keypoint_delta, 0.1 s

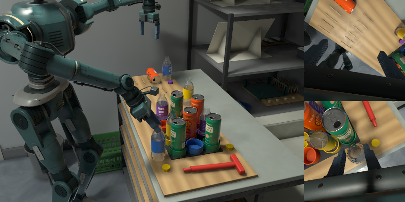R 11 602 951, 57 82 -2, -3 0 -100, 39. L -21 429 1592, -1 100 0, 66 0 -75, 110. Base. Camera 763, -1 46 89, 100 2 0

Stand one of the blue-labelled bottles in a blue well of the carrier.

R500504500500500496500500505 L500500500 B500500500
